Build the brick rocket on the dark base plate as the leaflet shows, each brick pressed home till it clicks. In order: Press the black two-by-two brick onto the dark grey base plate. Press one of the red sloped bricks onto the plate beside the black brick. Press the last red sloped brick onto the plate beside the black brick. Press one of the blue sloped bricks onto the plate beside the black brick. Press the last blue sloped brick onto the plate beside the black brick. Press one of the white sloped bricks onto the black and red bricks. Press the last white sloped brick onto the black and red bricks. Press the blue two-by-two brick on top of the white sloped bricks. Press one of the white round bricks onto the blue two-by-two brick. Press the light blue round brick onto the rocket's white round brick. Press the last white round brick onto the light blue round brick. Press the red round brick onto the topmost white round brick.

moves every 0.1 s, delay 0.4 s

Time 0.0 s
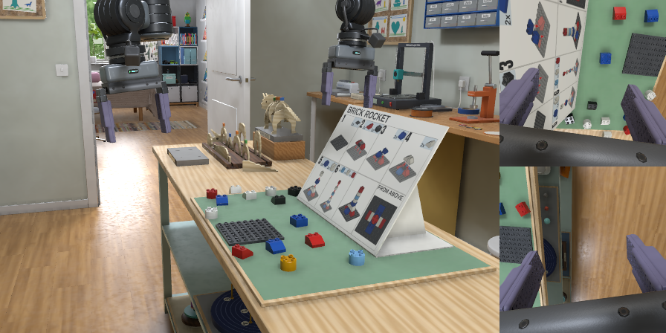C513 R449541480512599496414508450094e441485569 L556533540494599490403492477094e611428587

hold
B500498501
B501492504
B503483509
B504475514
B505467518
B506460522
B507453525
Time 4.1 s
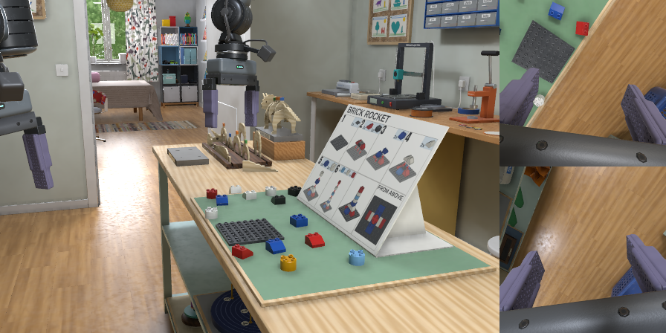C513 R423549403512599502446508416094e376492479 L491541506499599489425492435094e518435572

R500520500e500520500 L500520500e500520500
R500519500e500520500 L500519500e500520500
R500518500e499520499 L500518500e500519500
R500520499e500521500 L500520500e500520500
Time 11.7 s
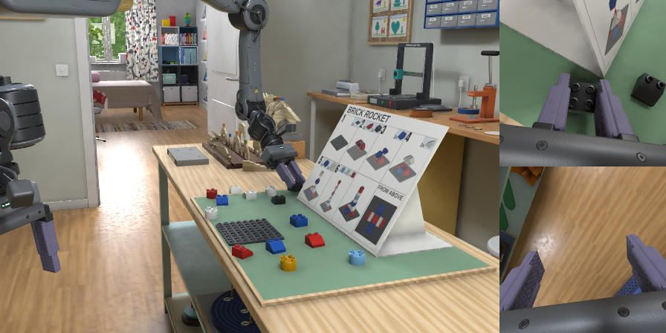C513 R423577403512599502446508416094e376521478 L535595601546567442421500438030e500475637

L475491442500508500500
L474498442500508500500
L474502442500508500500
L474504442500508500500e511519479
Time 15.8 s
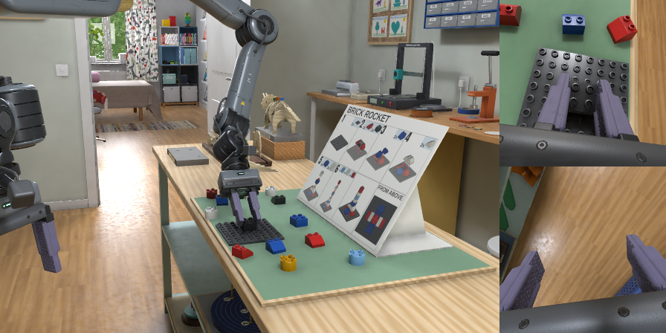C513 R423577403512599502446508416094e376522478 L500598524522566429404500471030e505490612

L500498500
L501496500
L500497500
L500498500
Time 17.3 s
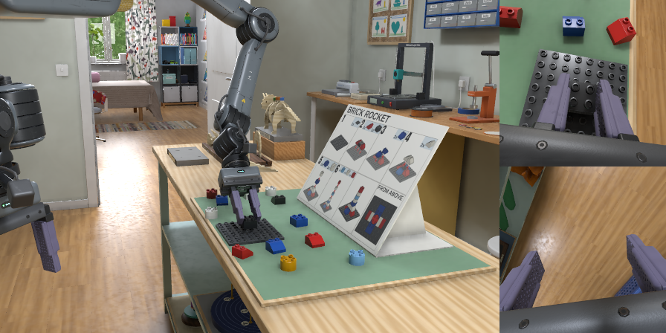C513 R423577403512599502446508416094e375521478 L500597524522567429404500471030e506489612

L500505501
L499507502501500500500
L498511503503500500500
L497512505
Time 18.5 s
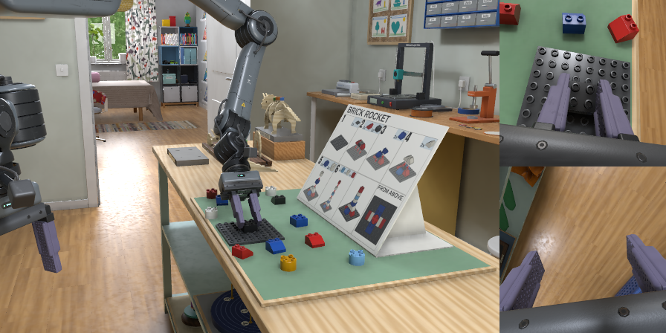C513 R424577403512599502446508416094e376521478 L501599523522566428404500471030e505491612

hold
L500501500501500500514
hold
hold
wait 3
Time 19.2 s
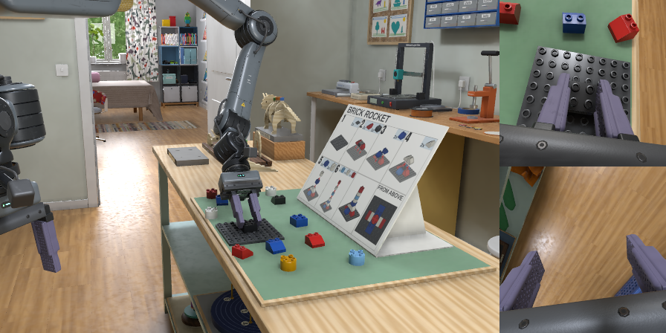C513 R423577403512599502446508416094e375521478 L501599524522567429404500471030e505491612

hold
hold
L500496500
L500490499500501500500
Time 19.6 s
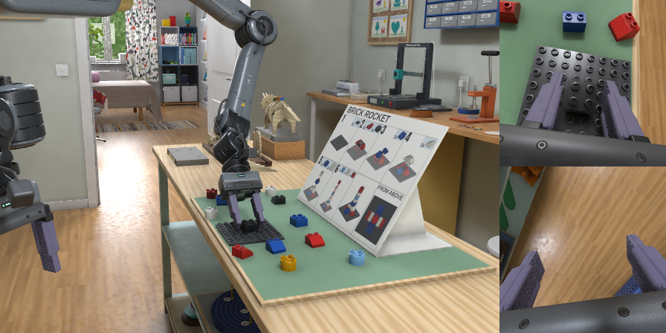C513 R423577403512599502446508416094e375521478 L501599524522567429404500471044e505491612

L499482494500505500500
L499476487500511500500
L498480481500520500500
L498487479500528500500e514481487
L497491477500532500500e514484478
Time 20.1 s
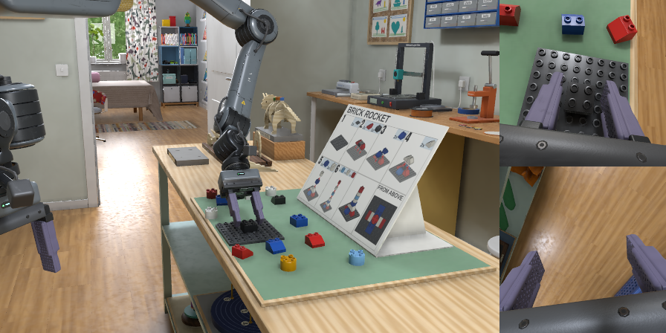C513 R423577403512599502446508416094e375521478 L500597523521567429404500471044e506489612

L497493476500533501500
L496496476500532501500
L496497476500532500500
L496498476500532500500
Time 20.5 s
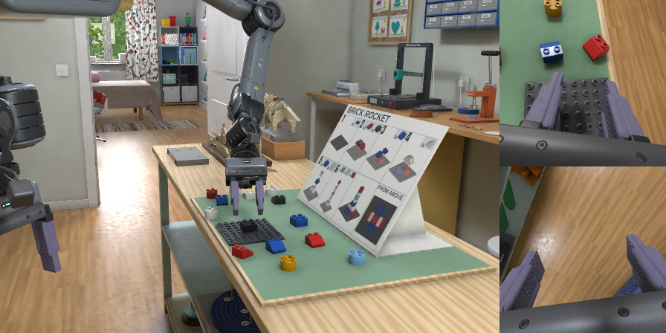C513 R423577403512599502446508416094e376521478 L499589516501567426400501499044e511481611

L497498475500530500500
L497503475501519500500
L497507478501508500500
L497509488
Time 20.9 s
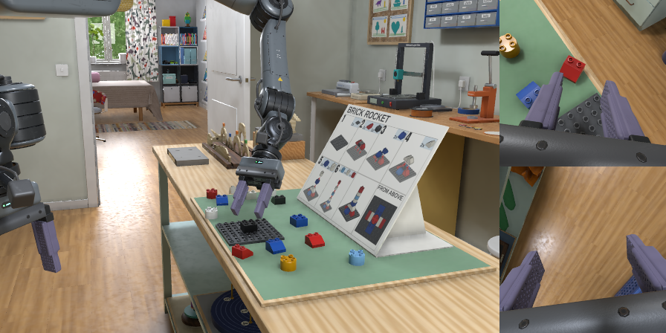C513 R423577403512599502446508416094e376521478 L498587506465567434412500547044e515478596

L499507497
L500504500500500500500
hold
L500500500
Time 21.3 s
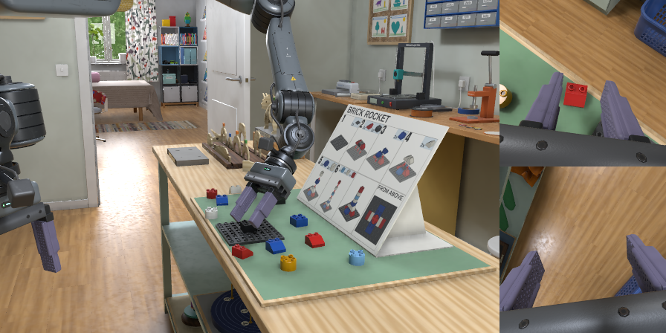C513 R423577403512599502446508416094e376521478 L497588495447567448430500571044e514479577

hold
hold
hold
L500503499
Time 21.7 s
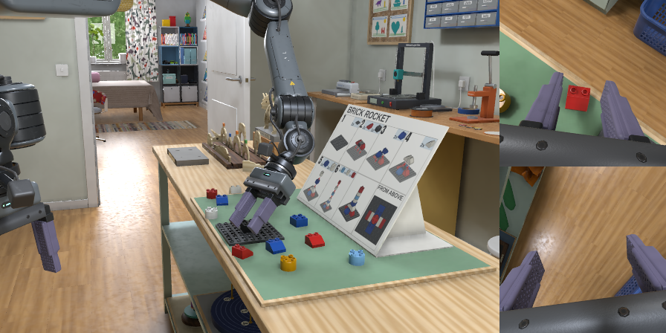C513 R423577403512599502446508416094e376521478 L496590494447567448430500572044e513480575

L499507499
L498514498
L497519497
L496520497
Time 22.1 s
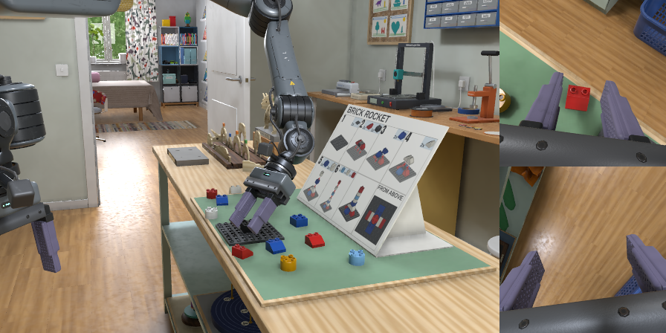C513 R423577403512599502446508416094e376521478 L496590494447567448430500571044e513480575

L497517498
L499512499
L500507500
L500503499
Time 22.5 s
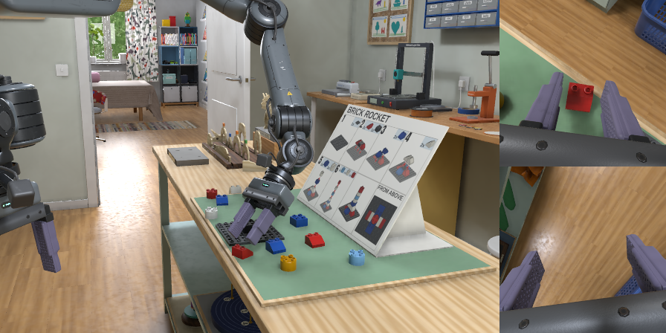C513 R423577403512599502446508416094e376521478 L495596493447567448430500572044e510485573

hold
hold
hold
hold
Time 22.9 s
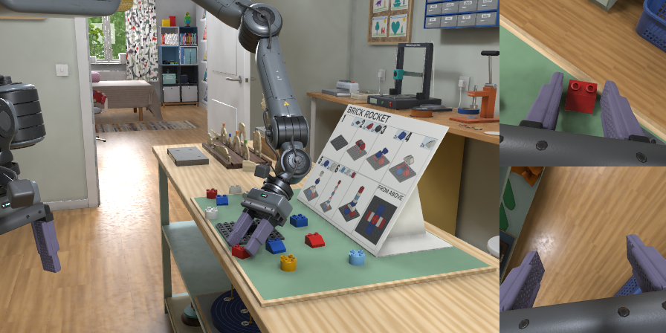C513 R423577403512599502446508416094e376521478 L495601493447567448430500572044e507490570

L500500500500500500460
L500500500500500500460
L500500500500500500460
hold
L500500500500500500467
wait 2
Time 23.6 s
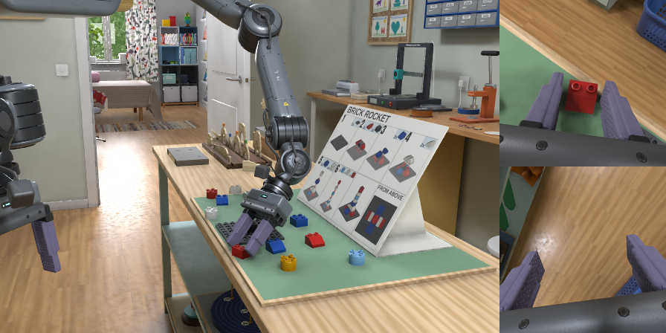C513 R423577403512599502446508416094e376521478 L495601493447567448430500571040e506490570

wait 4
L500496500
L500490502500499500500
L501480508500496500500
L501474516500492500500
L501477525500483500500
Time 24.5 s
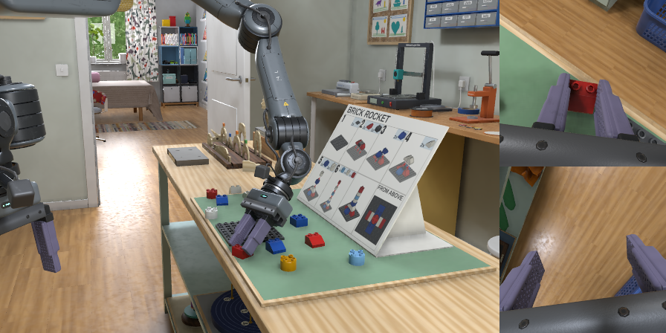C513 R423577403512599502446508416094e376521478 L495601493447567448430500571031e506490570

L501484531499474501500
L500490535499469501500
L501492535500468500500e495495554
L502494534500469500500e492497544
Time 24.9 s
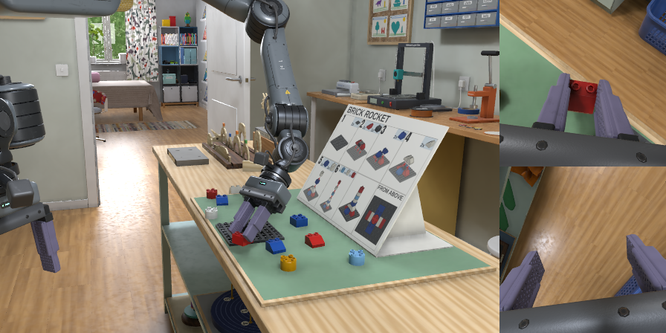C513 R423577403512599502446508416094e376521478 L495594496451567445426500567031e512483579

L503497535499469500500e489501538
L502500537499469500500
L502503536500470500500
L503509531500478500500
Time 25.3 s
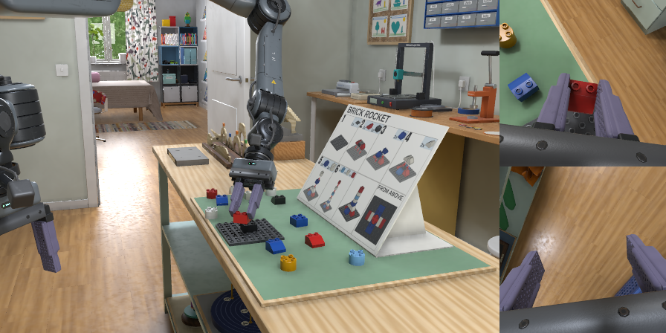C513 R423577404512599502446508416094e376521478 L496588511479567429404500529031e513479605

L503516524500487499500
L502520511500494499500
L501519500500498500500
L501514496
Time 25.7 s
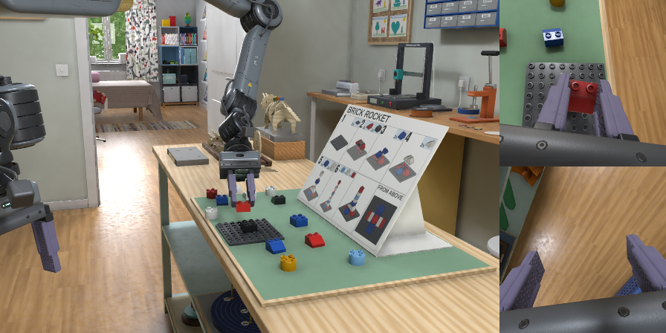C513 R423577403512599502446508416094e376521478 L497588527513567427402499482031e508481619

L501508498
hold
L499501500
hold
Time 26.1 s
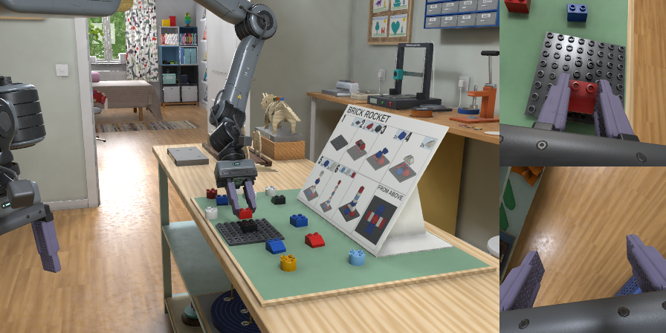C513 R423577403512599502446508416094e376521478 L498595533522567429405500470031e505486619

hold
hold
L501501498
L501502497
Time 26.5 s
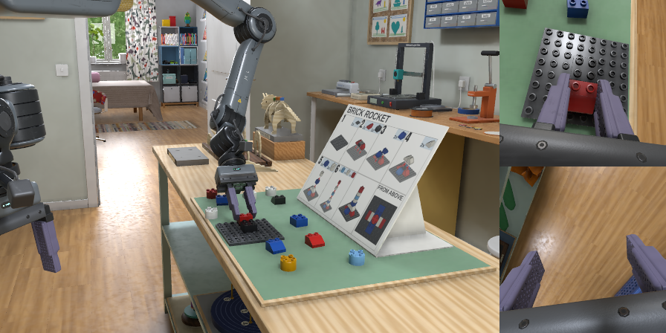C513 R423577403512599502446508416094e376521478 L498597532522567429405500470031e504488617

L501502497
L500502499
L500502500
L500503500
L500505501
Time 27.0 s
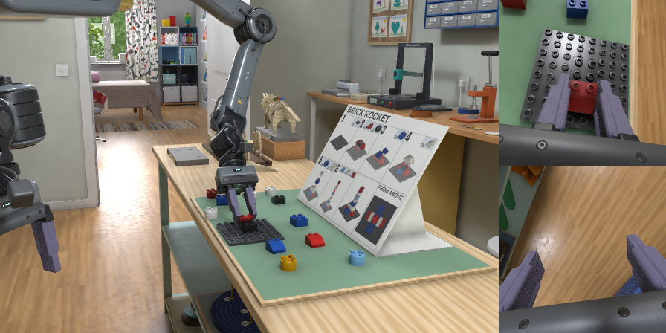C513 R423577403512599502446508416094e376521478 L498598531522567429404500470031e504488617

L499507502501500500500
L498510503502500501500
L497512505503500501500
L497512505
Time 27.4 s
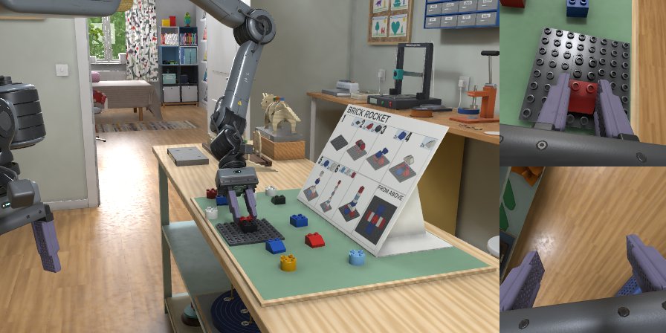C513 R423577403512599502446508416094e376521478 L498599531522567429404500470031e504489616

L497511505
L498508503
L499504502501500500500
L499502501
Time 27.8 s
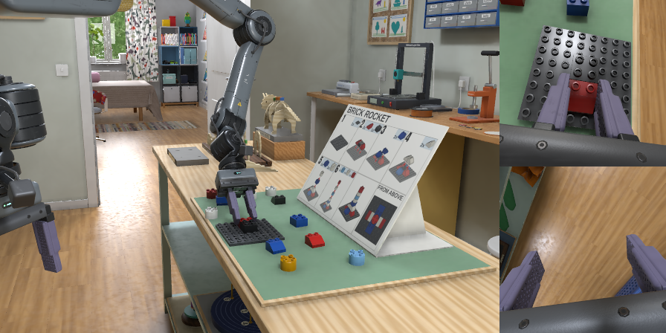C513 R424577403513599502446508416094e376521478 L498600531522567429405500470031e503490616

L500501501
hold
hold
L500501501500500500514
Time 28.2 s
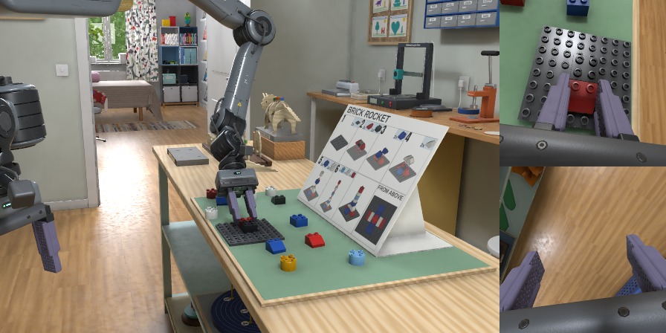C513 R424577403512599502446508416094e376521478 L498600531522567429405500470031e504490616

hold
hold
hold
hold
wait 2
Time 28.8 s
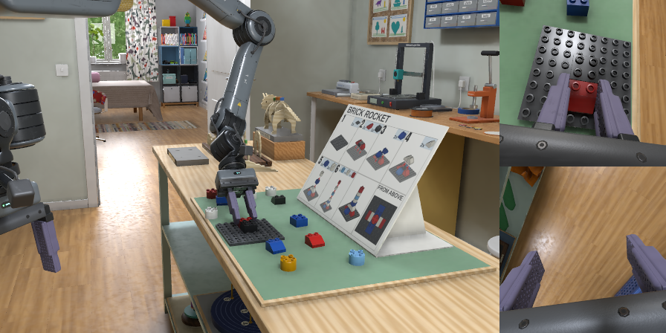C513 R423577403512599502446508416094e375521478 L498600531522567429405500470031e503490616

hold
L500496499
L501491499
L507482496
L515476491e510482503
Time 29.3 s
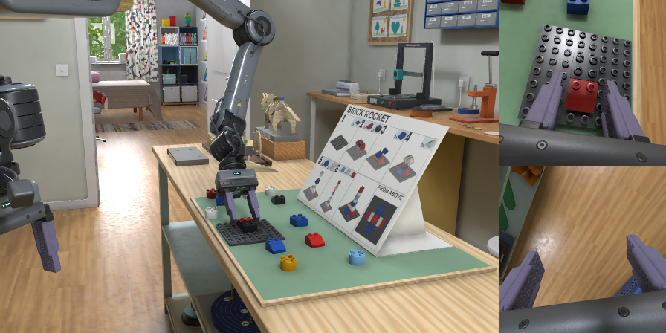C513 R423577403512599502446508416094e376521478 L498600531522567429405500470045e503490616

L530478482500497500500
L542483474499495500500
L547488471498495499500
L548491471498495499500
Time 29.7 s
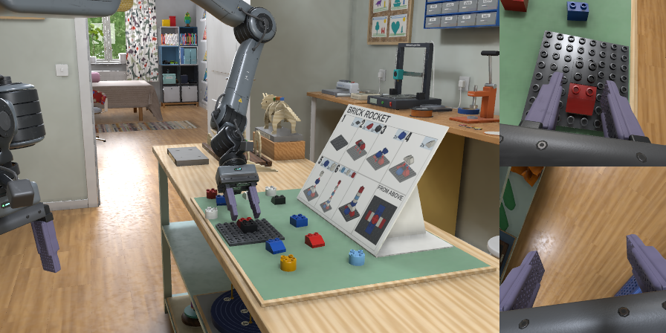C513 R423577403512599502446508416094e376521478 L499596531522567429405500470045e505487618

L547495472499495500500
L544498473499495500500
L532503480e503504479
L520508488
